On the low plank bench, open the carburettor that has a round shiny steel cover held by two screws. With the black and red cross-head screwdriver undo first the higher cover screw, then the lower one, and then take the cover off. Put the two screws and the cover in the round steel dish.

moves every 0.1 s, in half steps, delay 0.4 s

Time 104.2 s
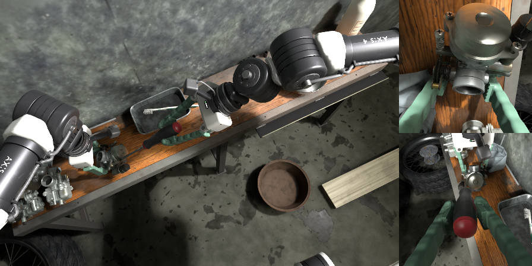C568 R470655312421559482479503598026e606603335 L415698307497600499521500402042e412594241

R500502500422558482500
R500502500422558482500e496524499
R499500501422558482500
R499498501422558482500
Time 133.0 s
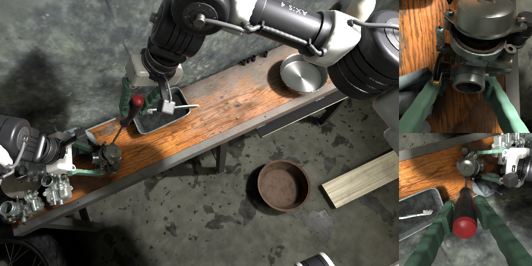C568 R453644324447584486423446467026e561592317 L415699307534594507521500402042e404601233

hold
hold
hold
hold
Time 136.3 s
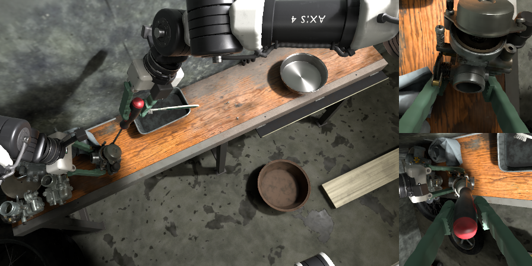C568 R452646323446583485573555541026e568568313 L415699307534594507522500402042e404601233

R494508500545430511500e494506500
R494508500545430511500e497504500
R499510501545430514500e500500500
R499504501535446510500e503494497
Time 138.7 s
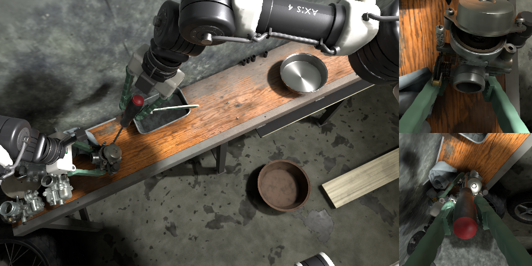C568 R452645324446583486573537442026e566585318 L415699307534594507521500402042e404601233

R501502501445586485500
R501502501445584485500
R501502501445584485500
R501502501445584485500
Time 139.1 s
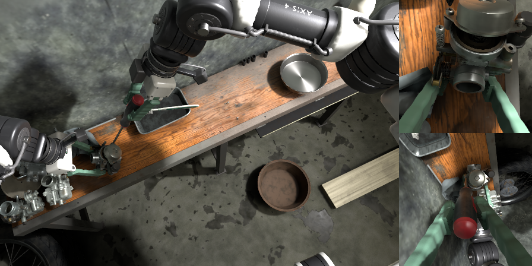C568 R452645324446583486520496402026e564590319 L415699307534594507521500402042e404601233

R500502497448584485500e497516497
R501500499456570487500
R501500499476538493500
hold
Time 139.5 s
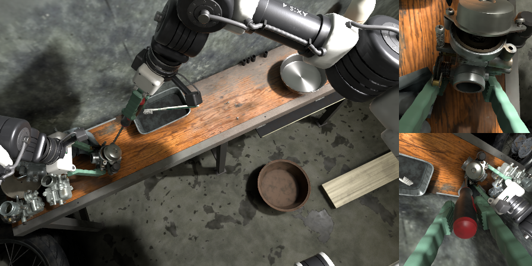C568 R453645324446583485463461416026e562596318 L415699307534594507521500402042e404601233

R499500501
hold
R499500501
R497504500
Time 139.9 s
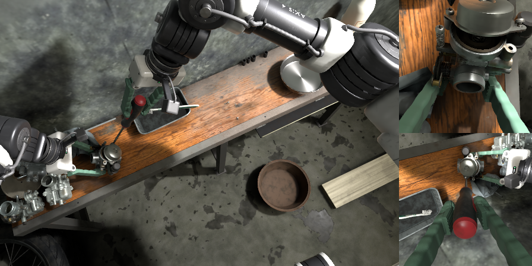C568 R453645324447583486423445466026e561598318 L415699307534594507521500402042e405601233

R497506500e506494503
R497506500e506494503
R497504500e499504499
R497508500499500501500e496506501
R496508499508488503500
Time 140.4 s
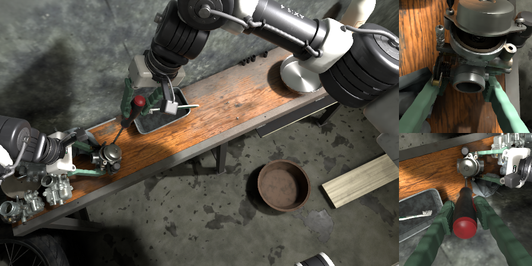C568 R453646324447583486423445467026e561599318 L415699307534594507521500402042e404601233

R494506503528454508500
R493506501547426513500
R493506499555416515500
R496506499557414517500
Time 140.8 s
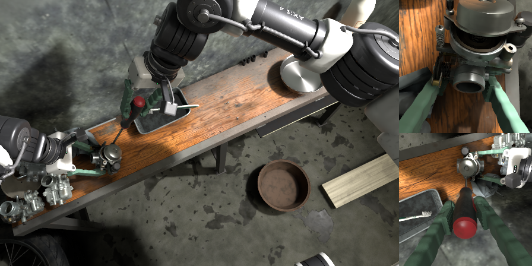C568 R453646324446583486424445465026e561598318 L415699307534594507521500402042e404601233

R494506500557412517500
R492504497558412515500e506474497
R492504497558412515500e503468497
R493504496558412515500e507470499 L500508500
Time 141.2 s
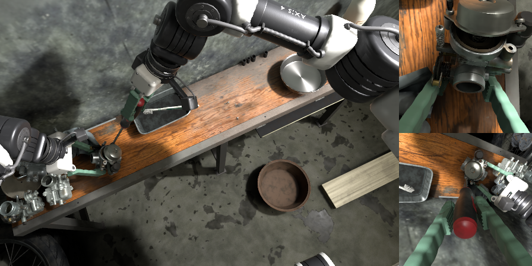C568 R452646324446583486462461417026e562595318 L415699307534594507521500402042e404601233

R497506494559412517500
R497508494559412517500
R497506497558412515500
R496506499558412515500
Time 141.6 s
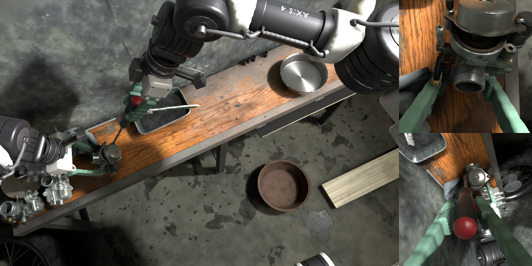C568 R452646324446583485519495402026e563589318 L415699307534594507522500402042e404601233

R496506499558412515500
R496508499558412515500
R497508497559412517500e507464490
R497508497559412517500
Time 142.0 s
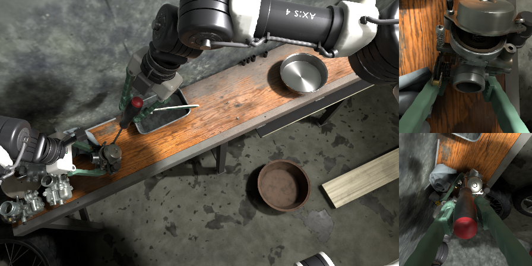C568 R452646323446583485576540449026e566584318 L415699307534594507522500402042e404601232

R496508499558412515500
R497508497558412515500
R497510500557412517500
R499510501557412517500
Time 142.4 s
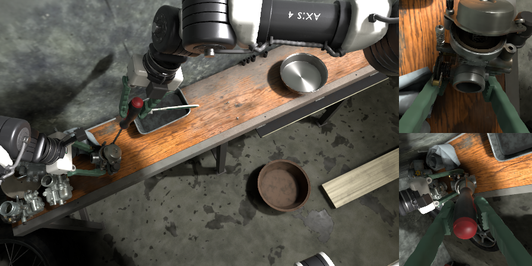C568 R452646323446583485582556516026e567577316 L415699307534594507522500402042e404601233

R497508500558412515500
R496508499558414515500
R497508497554422514500e497482489
R499510501548428514500e500494497
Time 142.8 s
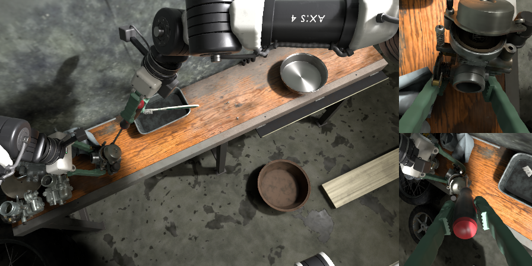C568 R452646323446583485534538586026e568571314 L415699307534594507522500402042e404601233

R503504503533450510500e501498501
R506496503
R504492501487522496500
R501492501460562489500
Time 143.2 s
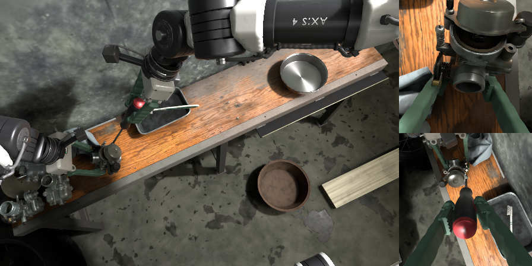C568 R452646323446583485479504598026e568565311 L415699307534594507522500402042e404601233

R499498499448582485500
R499500499445586485500
R497500500445586485500
R497498503443586483500
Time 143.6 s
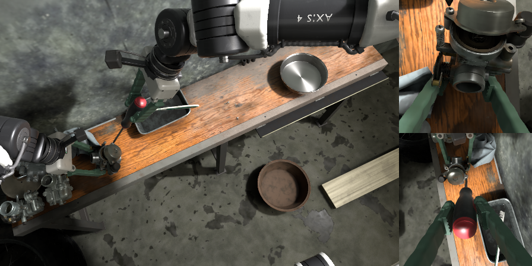C568 R453645323446583486471498596026e569565312 L415699307534594507521500402042e404601233

R496498501443588483500
R497500497445588485500
R497500500445586485500
R499500504443586486500
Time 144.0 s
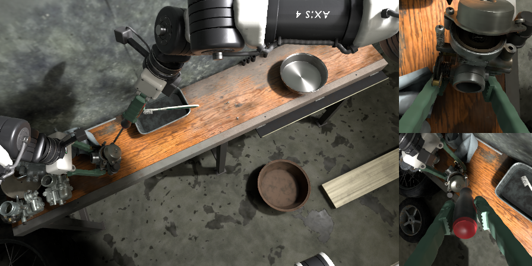C568 R453645323446583486528534590026e570571315 L415699307534594507521500402042e404601233

R499502504442586485500
R497500503443588483500e489524503
R499500501443588483500
R500500503445586485500
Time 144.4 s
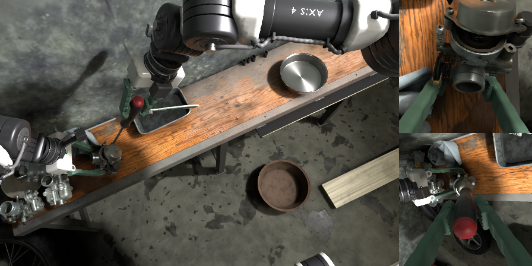C568 R453644323446583486580556523026e568578317 L415699307534594507521500402042e404601233

R500500503445586485500
R497500503443586483500
R497502503443586483500e490520499
R500502500445588485500 Le500500503
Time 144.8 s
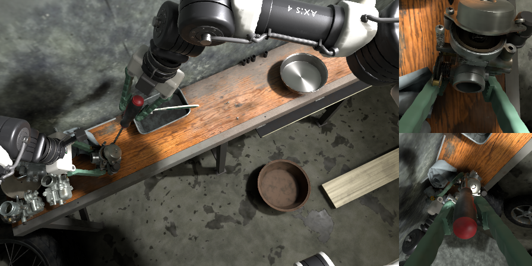C568 R453645323446583486578543455026e566585319 L415699307534594507521500402042e404601233

R501500501445588485500
R503500503443586486500
R503508500443586486500
R500504503445584485500
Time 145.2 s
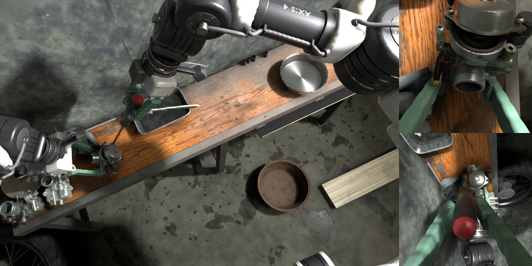C568 R452645324447583485533505406026e564590318 L415699307534594507521500402042e404602232

R500502503445582485500
R501502499445584485500
R500500500459564487500
R499500501480530494500
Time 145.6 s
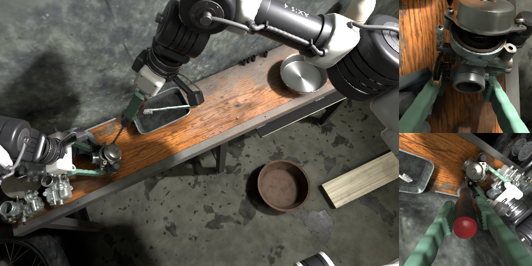C568 R453645324446583486460460418026e563596319 L415699307534594507521500402042e404601232

R500500500496508499500
hold
hold
R497502500
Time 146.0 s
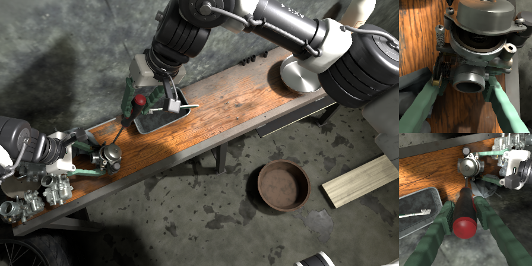C568 R453645324446583485424445465026e560599318 L415699307534594507521500402042e404601232

R497506500
R496506499
R496506499e503498500
R496506499
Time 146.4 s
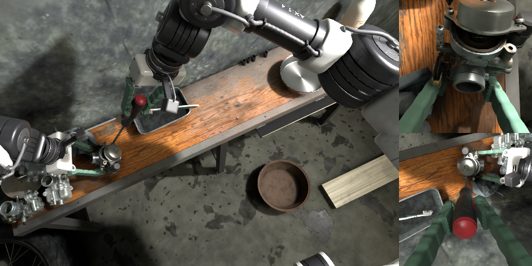C568 R453645324446583486423445467026e561600318 L415699307534594507521500402042e404601232

R496506501504494501500
R496506501521466507500
R494506500544434513500
R494506497555418515500
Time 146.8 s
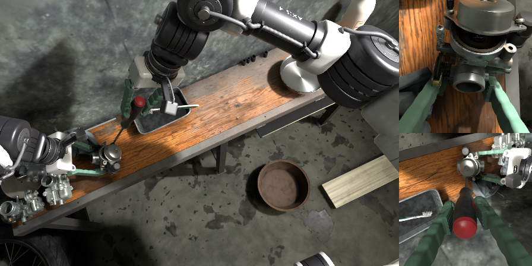C568 R453646324446583486424445467026e560600318 L415699307534594507521500402042e404601232

R496506499557414517500
R493506501555412515500
R492504500557412514500e501468496
R493504496558412515500
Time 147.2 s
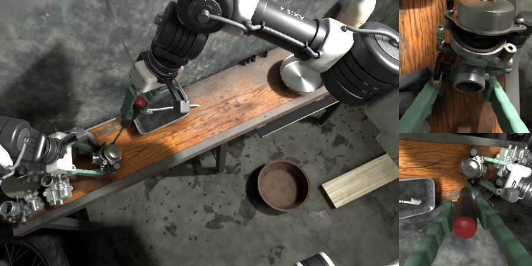C568 R453646324446583485438449440026e561598318 L415699307534594507521500402042e404601233

R496506493559412517500
R494506497558410515500
R493506499557410514500
R496506496558412515500
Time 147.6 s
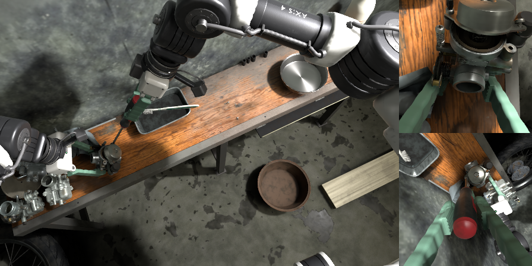C568 R452646324446583485505486401026e563593318 L415699307534594507521500402042e404601232

R497506494558412515500
R499508496558412515500e510472496
R497508494558412515500e510464493
R499508496558412515500
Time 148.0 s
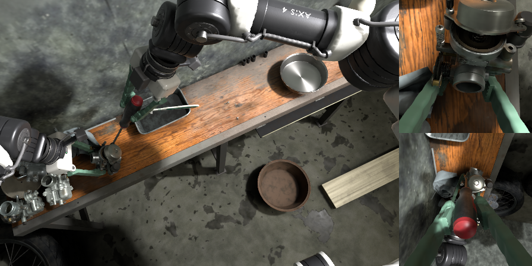C568 R452646324446583485564529429026e564588318 L415699307534594507521500402042e404601232

R496508499557412514500
R496508499557412514500
R499508499558412515500
R499508499558412515500
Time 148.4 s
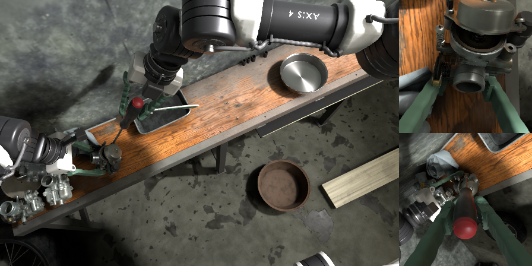C568 R452646323446583486584553490026e567581318 L415699307534594507522500402042e404601232

R499510499558412515500
R499510499558412515500
R500510500558412515500
R499510501554418514500
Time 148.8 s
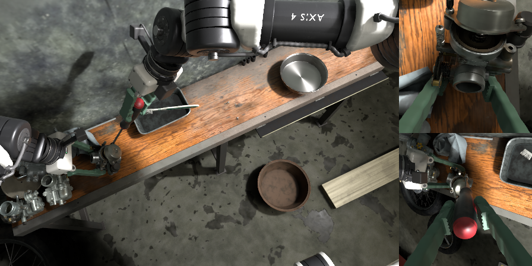C568 R452646323446583486553547571026e568575316 L415699307534594507522500402042e404601233

R497508500550426512500
R497504500540442508500
R500496503520470503500
R504492504494508497500
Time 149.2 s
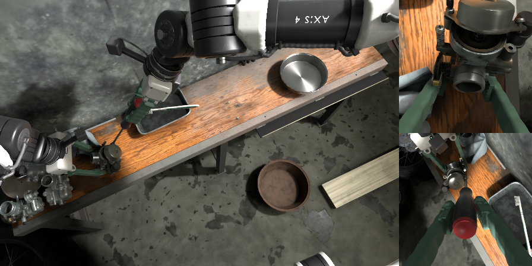C568 R453646323446583485490511599026e569569313 L415699307534594507522500402042e404601233

R504492501469550492500
R501498499450578488500
R499500499445586485500
R496498501443586483500
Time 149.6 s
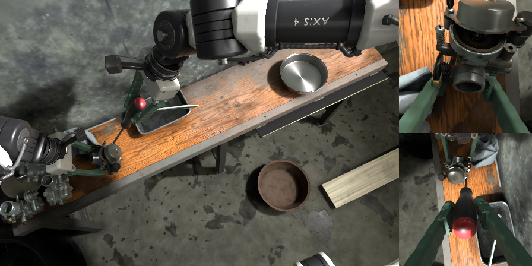C568 R453646323447583485459490591026e569565311 L415699307534594507521500402042e404601232

R496498501443588483500
R499500499445588485500
R499498501445586485500
R499500501443586486500
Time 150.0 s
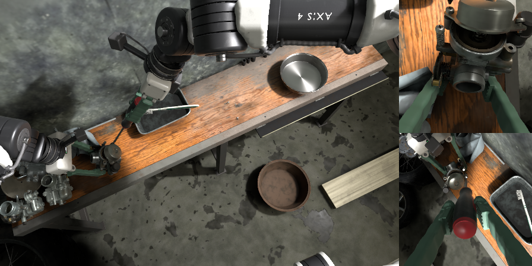C568 R454645323446583486515526595026e570569314 L415699307534594507521500402042e404601232

R497502503442586485500
R497500503443588483500
R497500500443588483500
R499500501445586485500
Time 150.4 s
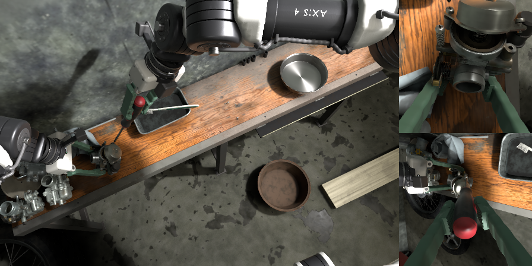C568 R453644323446583486570554547026e569576317 L415699307534594507521500402042e404601232

R499500504445586485500
R497500503443586483500
R497502503443586483500e492520500
R500502500445588485500
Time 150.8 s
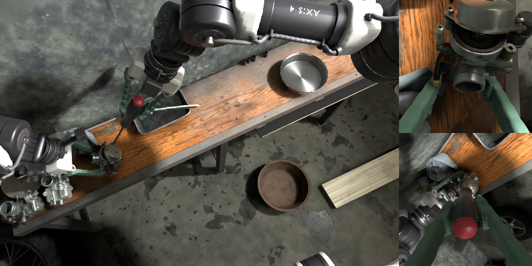C568 R453644323446583486582548470026e567583319 L415699307534594507521500402042e404601232

R501502501445588485500
R501500504442586485500
R500502503442586485500
R500502500445586485500
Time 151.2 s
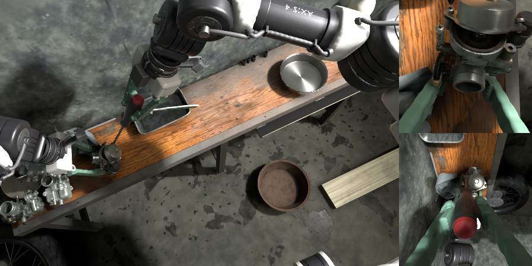C568 R453645324446583486545514412026e565589319 L415699307534594507521500402042e404601232

R500502503445584485500
R503504500446584486500
R503504497446584486500e497516500
R503502500453572487500
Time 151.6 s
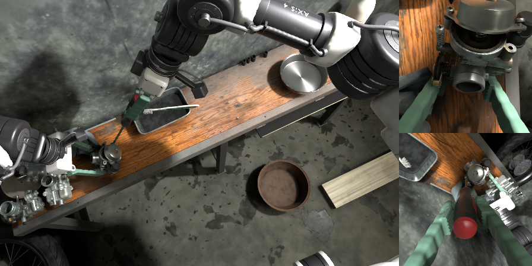C568 R453645324446583485488475404026e563594319 L415699307534594507521500402042e404601232

R499500501473540493500
hold
R499500501499502499500
hold
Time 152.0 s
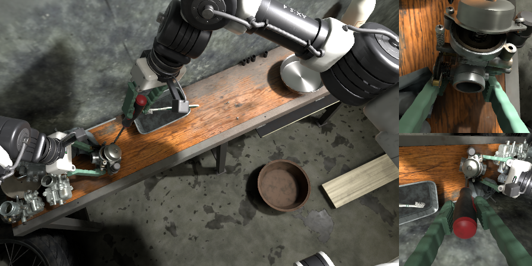C568 R454645324446583486433448447026e562599319 L415699307534594507521500402042e404601232

hold
R497502500
R496504501e503496500
R494506500e503496500
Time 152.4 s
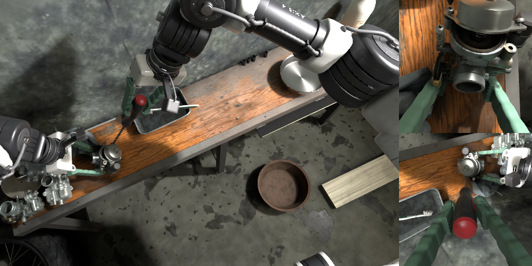C568 R453645324446583485423445467026e561600318 L415699307534594507521500402042e404601232

R496504501
R494506500
R496506499504494501500
R494506497524466507500
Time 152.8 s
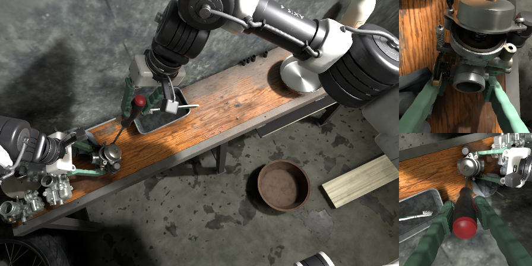C568 R453646324446583486423445467026e561599318 L415699307534594507521500402042e404601232

R496506499544434513500
R494506500552418515500
R493504501555412515500
R494504497558412515500
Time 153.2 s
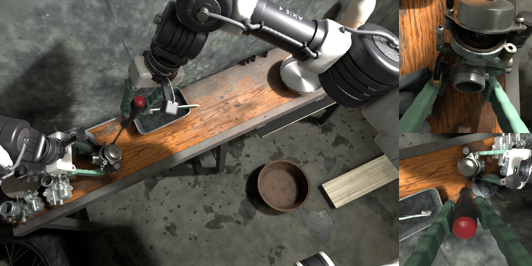C568 R453646324447583486426446461026e560599318 L415699307534594507521500402042e404601232

R493504496558412515500e510476499
R496506499557412517500e508474500
R497506497557412517500
R496506496558412515500
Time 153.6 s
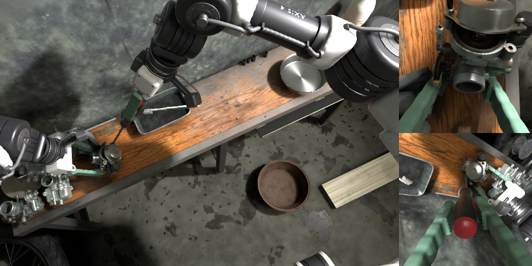C568 R452646324446583485472466410026e562596318 L415699307534594507521500402042e404601232

R496506496558412515500
R494506497557412514500
R494506497557412514500
R496506496558412515500e510468496
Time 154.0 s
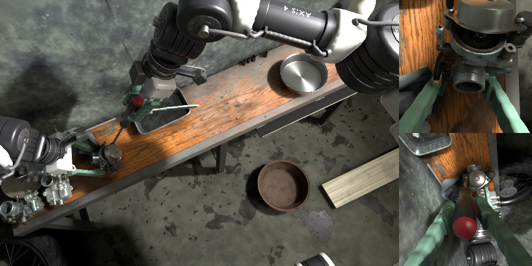C568 R452646324446583486530503405026e564590319 L415699307534594507521500402042e405600233

R496506496558412515500
R497508497558412515500
R497508497558412515500
R500508497559412517500
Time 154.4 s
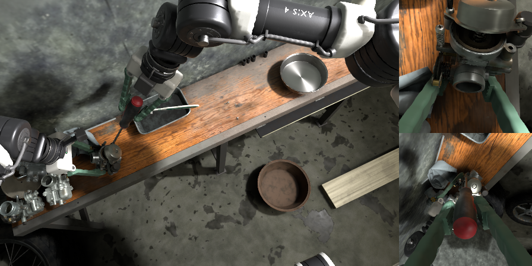C568 R452645323446583485580545461026e565585318 L415699307534594507522500402042e405600233

R499508499558412515500
R499508499558412515500e503466486
R497508500558412515500e501466484
R497508500558412515500e500468483
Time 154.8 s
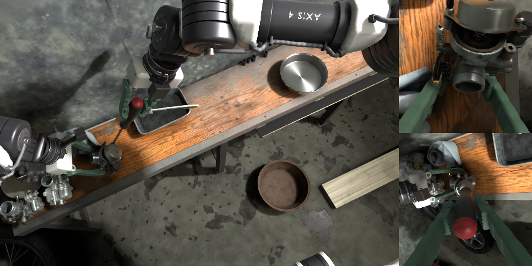C568 R452646323446583485578555529026e567578317 L415699307534594507522500402042e404601232

R499508499558414515500
R497508500554420514500
R497508500550426512500
R499504501538442510500
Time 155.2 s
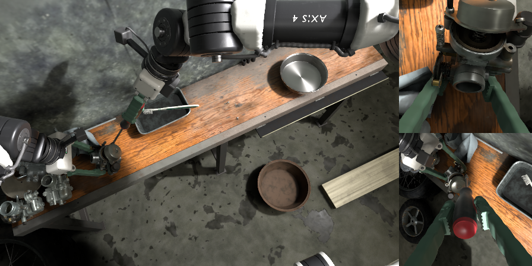C568 R452646323446583485522531592026e569571314 L415699307534594507522500402042e404601232

R504498501520472506500e504496501
R506492503496508499500
R503492503467550490500
R500496500449578486500
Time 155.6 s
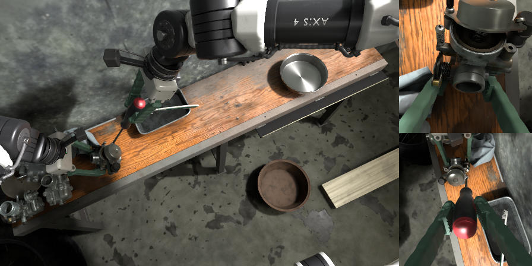C568 R453646323446583485465493593026e568565311 L415699307534594507522500402042e404601232

R499500499445586485500
R497500500445586485500
R496498501443588483500
R496498501443588483500
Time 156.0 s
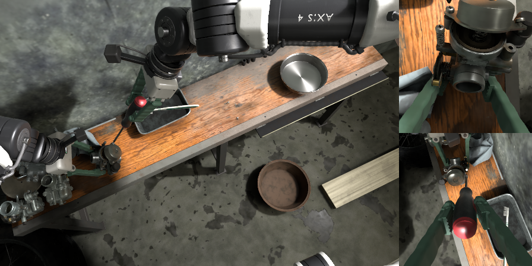C568 R454645323446583486482506598026e570566312 L415699307534594507521500402042e404601232

R497500500445586485500
R497500500445586485500
R500502503443588486500
R501502501443588486500e496526507
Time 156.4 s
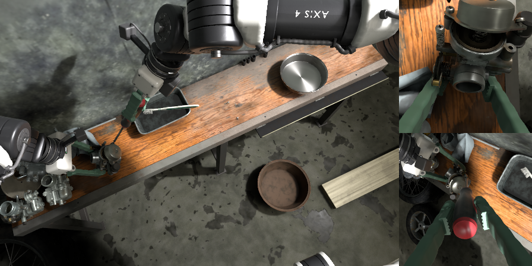C568 R453644323446583486547543577026e569573316 L415699307534594507521500402042e404601232

R497500503443586483500 Le501502501
R494498503443586483500
R497504503443586483500
R500500503445588485500
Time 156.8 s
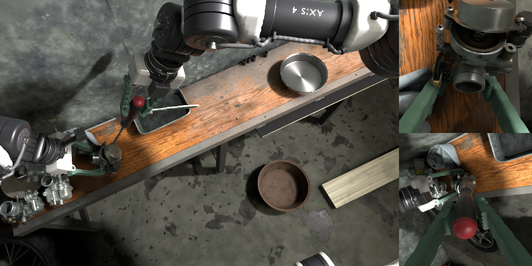C568 R453644323446583486581556519026e568580318 L415699307534594507521500402042e404601232

R500500500445588485500e493520504
R499502501445586485500
R500502506442586485500
R500502506442586485500
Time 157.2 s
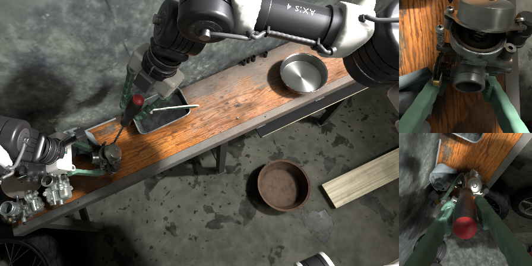C568 R453644324446583485569533436026e566586319 L415699307534594507521500402042e404600232

R503502500445588485500
R503502500445586485500
R500502503445584485500
R499502501445584485500
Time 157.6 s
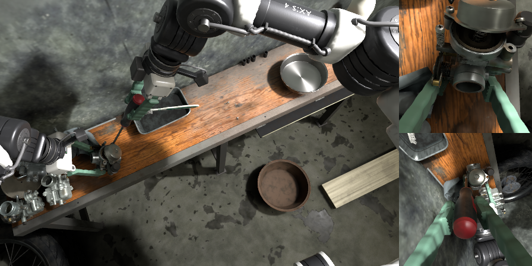C568 R453644324446583485513491401026e564591319 L415699307534594507521500402042e404601232

R499502496448584485500e499512499
R503502500453572487500
R500500503473540493500
hold
